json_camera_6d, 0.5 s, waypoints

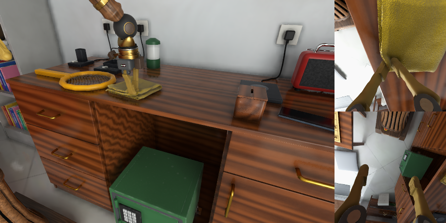R -312 -78 275, -1 88 48, 37 -44 82, 100. L -123 -80 666, 2 84 54, 31 -52 80, 6. Camera 1043, 1 -88 -48
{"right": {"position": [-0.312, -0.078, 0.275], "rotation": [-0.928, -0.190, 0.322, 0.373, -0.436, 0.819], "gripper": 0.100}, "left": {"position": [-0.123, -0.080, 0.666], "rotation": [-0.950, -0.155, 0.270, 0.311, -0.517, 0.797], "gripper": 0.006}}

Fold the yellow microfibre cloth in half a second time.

{"right": {"position": [-0.312, -0.078, 0.275], "rotation": [-0.928, -0.189, 0.323, 0.374, -0.437, 0.818], "gripper": 0.100}, "left": {"position": [-0.105, -0.095, 0.662], "rotation": [-0.951, -0.157, 0.267, 0.309, -0.518, 0.798], "gripper": 0.000}}
